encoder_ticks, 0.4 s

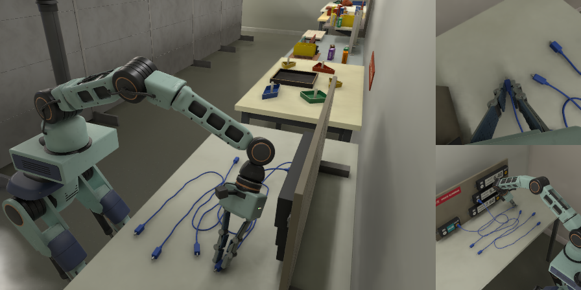R joints 9 63 15 57 137 -75 121, 647 -158 29, -14 -46 -88, -96 27 1, 14. Torso joints 303. Base. Camera 845 -712 666, -32 82 -48, 93 38 2
2155,2766,2217,2696,3609,1197,3424,14,303,0,0,2048

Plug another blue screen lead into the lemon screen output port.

2166,2708,2228,2773,3586,1237,3379,8,302,0,0,2048
